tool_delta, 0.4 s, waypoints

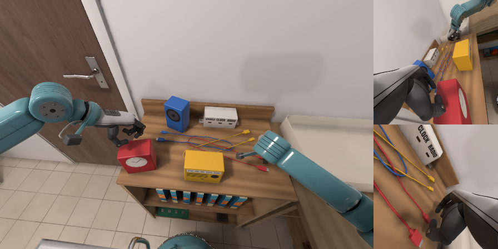R 312 514 286, 35 93 -13, 32 0 95, 10, tips 17 30 106, 18 65 108, 6 43 74. L -179 391 272, 8 99 -11, -78 0 -63, 10, tips 17 -30 106, 18 -64 108, 6 -44 74. Base. Head 6 49. Camera 543, 0 75 66, 100 0 0

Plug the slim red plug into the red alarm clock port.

R513501506500500500499t500500500i499499499m500500500 L500500500500500500501t500501500i500500500m500500500 B500500500 E499500
